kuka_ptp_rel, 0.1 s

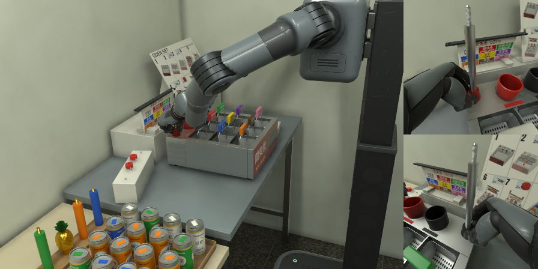R joints 38 68 -71 98 59 -14 57, 593 -213 161, -4 51 -86, 100 7 0, 17, tips 16 28 123, 25 64 125, 6 61 124, -14 43 57. L joints 56 55 -95 94 1 -22 131, 596 71 158, 3 -52 -85, -100 -7 0, 17, tips 17 -31 123, 25 -66 124, 6 -63 124, -14 -43 56. Torso joints 785. Base. Camera -81 1285 741, 39 -83 -40, -91 -40 -5

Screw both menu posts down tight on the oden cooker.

R: PTP_REL {A1 -3.03, A2 -1.44, A3 3.38, A4 0.00, A5 -5.25, A6 -1.90, A7 4.13}
R: GRIP(2.6)
L: PTP_REL {A1 0.01, A2 -0.07, A3 -0.02, A4 -0.17, A5 0.06, A6 0.12, A7 -0.02}
L: GRIP(2.6)
SET_base({forward -0.1, left 0.0, turn_left -0.05})
